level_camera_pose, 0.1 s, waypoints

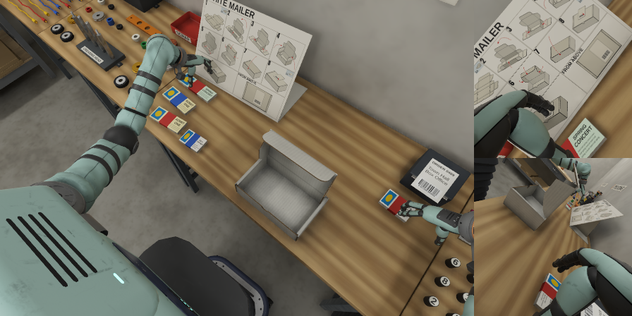R 392 725 175, 0 100 0, -63 0 78, 81, tips 13 -11 103, 18 88 105, 3 89 106. L -189 726 711, 0 100 0, -73 0 -68, 77, tips 13 5 105, 18 -84 105, 3 -84 105. Base. Camera 1678, -7 88 47, 100 8 0
R598681294500600500437500578081t500500500i500500500m500500500 L453681428500600500427500432077t500500500i500500500m500500500 B500500500

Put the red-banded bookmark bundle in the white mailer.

R599682295499600499439500579081i500502499 L453683429500600500426500433077t500500499m500499500 B532501536
